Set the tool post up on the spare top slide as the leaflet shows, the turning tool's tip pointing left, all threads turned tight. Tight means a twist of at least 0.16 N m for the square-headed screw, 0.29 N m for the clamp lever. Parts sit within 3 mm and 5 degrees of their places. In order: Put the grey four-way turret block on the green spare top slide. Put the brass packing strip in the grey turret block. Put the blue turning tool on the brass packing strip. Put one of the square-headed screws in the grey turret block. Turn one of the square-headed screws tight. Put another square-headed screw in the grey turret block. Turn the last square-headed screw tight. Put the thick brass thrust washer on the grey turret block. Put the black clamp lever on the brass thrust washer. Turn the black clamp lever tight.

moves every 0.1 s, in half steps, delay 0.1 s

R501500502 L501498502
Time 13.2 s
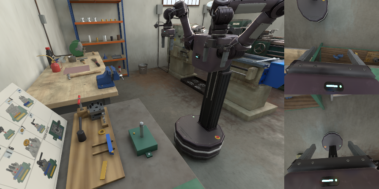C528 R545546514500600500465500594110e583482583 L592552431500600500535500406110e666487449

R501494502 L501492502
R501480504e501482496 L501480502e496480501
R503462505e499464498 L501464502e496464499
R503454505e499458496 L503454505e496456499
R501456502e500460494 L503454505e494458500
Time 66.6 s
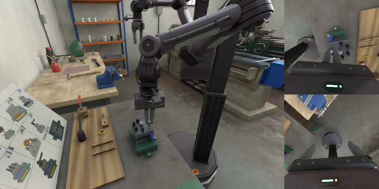C528 R493533514500600500534500594110e567469541 L505592362500600500400500500009e576496364

L503500503499616502500e499506496
L504500501500616500500
L504500501500616500500e497504495
L504500501500616500500e498508493
L504500501500616500500
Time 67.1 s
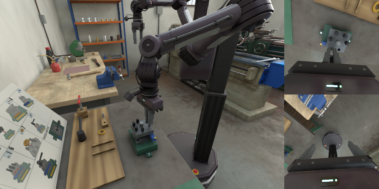C528 R493533514500600500534500594110e567469542 L505592362500600500457500590009e576495364

L504500501500616500500e497504497
L504500501500616500500
L504500501500616500500e499506496
L504500501499614502500e500508494
L504500501500614500500
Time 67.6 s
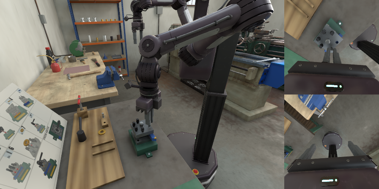C528 R493533514500600500534500594110e567469541 L505592362500600500571500570009e576496364

L504500501500604500500
L504498501500586500510e492488508
L504498501500550500508
L504498501500516500500
hold
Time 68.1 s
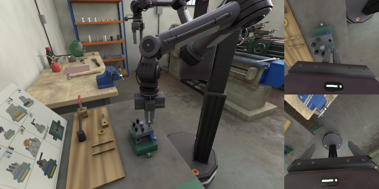C528 R493533514500600500534500594110e567469541 L505592362500600501600500505009e575493365

hold
hold
hold
hold
hold
L502498501500464500500
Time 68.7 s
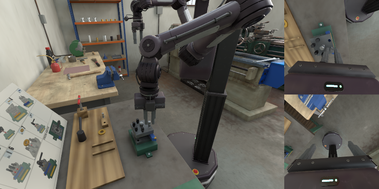C528 R493533514500600500534500594110e567469541 L505592362500600500600500504017e575493365

L502498501500424500500
L502500501500402500500
L504500501500390500500
L504498501500384500500e504526485
L501498502500384500500
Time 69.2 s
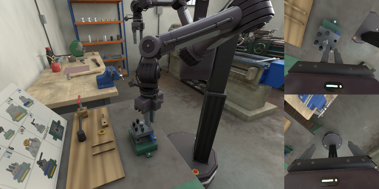C528 R493533514500600500534500594110e567469541 L505592362500600501565500576017e576496363

L501498502500384500500
L502498501500384500500
L504498501500384500500e496502499
L504498501500384500500
L503498503500384500500
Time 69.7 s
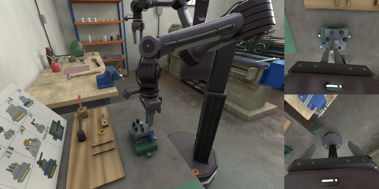C528 R493533514500600500534500594110e567469541 L505592362500600500460499592017e577501361

L501498502500382500500e494496500
L502498501500384500500
L502498501500384500500
L502498501500384500500e494496500
L504498501500384500500
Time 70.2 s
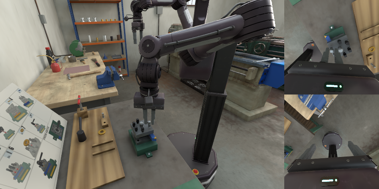C528 R493533514500600500534500594110e567469542 L505592362499600500400499492017e577501360

L503498503500384500500e497504497
L501498502500384500500e493494502
L504498501500384500500
L504498501502386501500
L502498501502396501500e496496501
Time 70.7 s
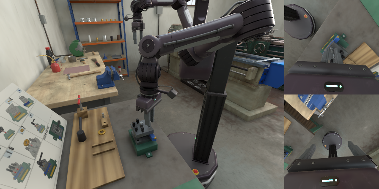C528 R493533514500600500534500594110e567469541 L505592362500600500453500412017e577501361

L502498501500412500483
L504498501500450500500e493494502
L501498502500484500500
hold
hold
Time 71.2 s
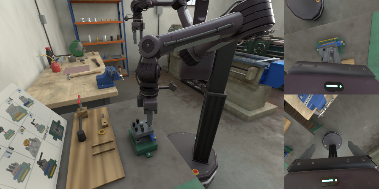C528 R493533514500600500534500594110e567469541 L505592362500600500504500400009e576501361

hold
L502498501500506500500
L502498501500538500500
L502498501500572500500
L502498501500596500500
L501498502500610500500
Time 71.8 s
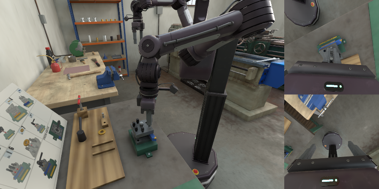C528 R493533514500600500534500594110e567469541 L505592362500600500466500406009e576498362

L501498502500616500500
L501498502500618500500e498500499
L503498503499616502500
L503498503499616502500e497492505
L503498503500616500500e497506495
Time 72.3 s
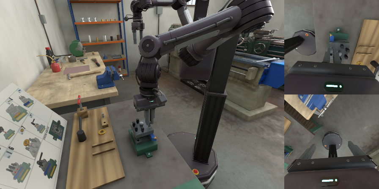C528 R493533514500600500534500594110e567469541 L505592362500600500401500489009e575495364

L503498503500616500500
L503498503500616500500e497500497
L503498503500616500500e498508493
L503498503500616500500
L503498503500616500500e497504497
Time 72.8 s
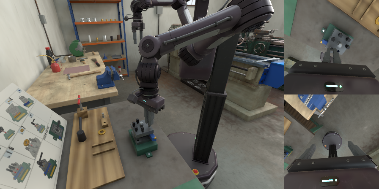C528 R493533514500600500534500594110e567469542 L505592362500600500447500585009e575495364

L504498501500616500500e497506495
L504498501500616500500e496500499
L504498501500616500500e499506496
L504498501500616500500
L504498501500616500500e496496501
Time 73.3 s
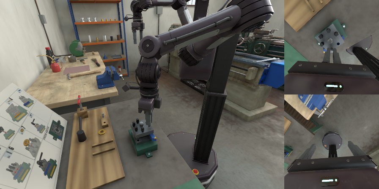C528 R493533514500600500534500594110e567469542 L505592362500600500544500590009e576496363

L504498501500614500500e497504495
L504498501500604500500
L504498501500586500510
L504498501500550500508
L504498501500516500500
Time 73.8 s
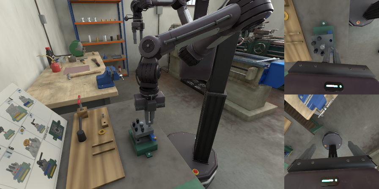C528 R493533514500600500534500594110e567469542 L505592362500600500600500507009e575494365

hold
L502498501500500500500
L502498501
L502498501500494500500
L502498501500462500500e501514490
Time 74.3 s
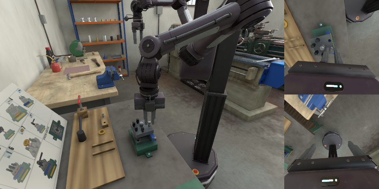C528 R493533514500600500534500594110e567469542 L505592362500600500600500504017e575494365

L501498502500428500500
L504500501500404500500
L504500501500390500500
L502498501500384500500
L501496502500384500500e502526486
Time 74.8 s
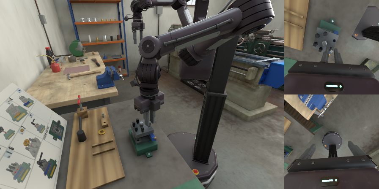C528 R493533514500600500534500594110e567469542 L505592362500600501573500568017e576498362

L503498503500384500500
L504500501500384500500e496502499
L502498501498384499500
L501498502498384499500
L501498502500384500500e496496501
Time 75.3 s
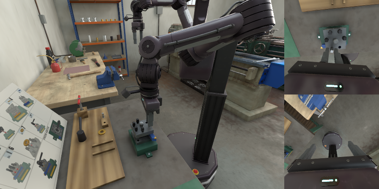C528 R493533514500600500534500594110e567469541 L505592362500600500471500596017e577501360

L504498501500384500500
L504498501500384500500
L502498501499384502500e498496501
L502498501500382500500
L504498501500382500500
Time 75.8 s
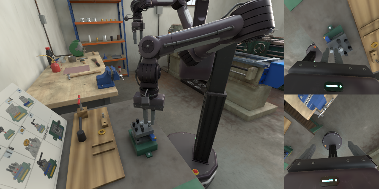C528 R493533514500600500534500594110e567469541 L505592362500600500400500504017e577502360

L502498501500384500500e495492503
L504498501500384500500
L503498503500384500500
L501498502502386501500e496498501
L502498501502396501500
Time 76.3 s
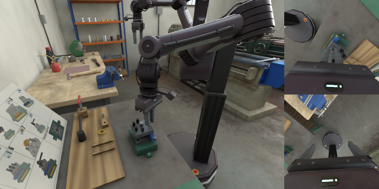C528 R493533514500600500534500594110e567469541 L505592362500600500444500417017e577502360

L502498501500414500483
L502498501500450500500
hold
L503498503500498500500
hold
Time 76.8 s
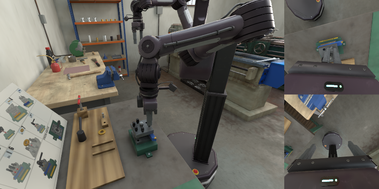C528 R493533514500600500534500594110e567469541 L505592362500600500504500400009e577503360

hold
hold
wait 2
L504500501500538500500
L504500501500576500500
L504500501500598500500
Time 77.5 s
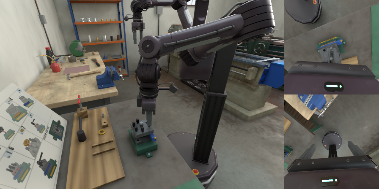C528 R493533514500600500534500594110e567469541 L505592362500600500484500401009e577502360

L504500501500610500500
L504500501499616502500
L504500501499616502500
L504500501498616499500e493490504
L504500501498616499500e494498498
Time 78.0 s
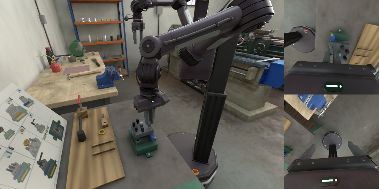C528 R493533514500600500534500594110e567469541 L505592362500600500406500467009e576496363

L504500501500616500500
L504500501500616500500e497504495
L504500501499616502500
L504500501500616500500e497504497
L504500501500616500500e495508495
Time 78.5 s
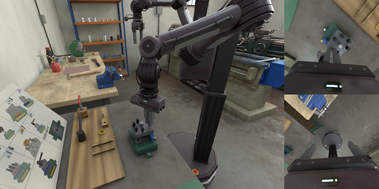C528 R493533514500600500534500594110e567469542 L505592362500600500438500578009e575496364

L504498501500616500500
L504500501500616500500e497504495
L504498501500616500500
L504498501500616500500e497502497
L504498501499616502500e500510494
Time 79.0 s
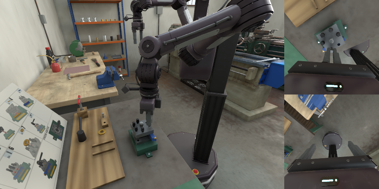C528 R493533514500600500534500594110e567469542 L505592362500600500533500594009e575495364

L504498501499618502500
L504498501500614500500
L503498503500604500500
L503498503500586500510e490488508
L504498501500550500508
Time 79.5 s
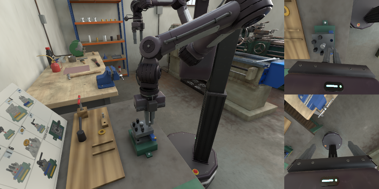C528 R493533514500600500534500594110e567469542 L505592362499600500599500511009e575492366

hold
L504498501498502499500
hold
hold
L501500502500494500500
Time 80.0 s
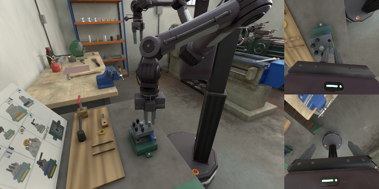C528 R493533514500600500534500594110e567469542 L505592362500600500600500504017e574492366

L501500502502462501500
L502498501502428501500
L502498501500404500500
L502498501500390500500
L504498501500384500500e505528483
